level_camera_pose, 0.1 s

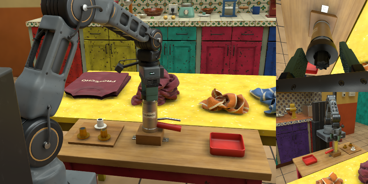R 27 384 998, 0 100 1, -18 -1 98, 67. Base. Camera 564, -1 35 93, 100 3 0
R507596499500600501482499598067 B500500500

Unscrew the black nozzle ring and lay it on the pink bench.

R507596499500600501499499600072
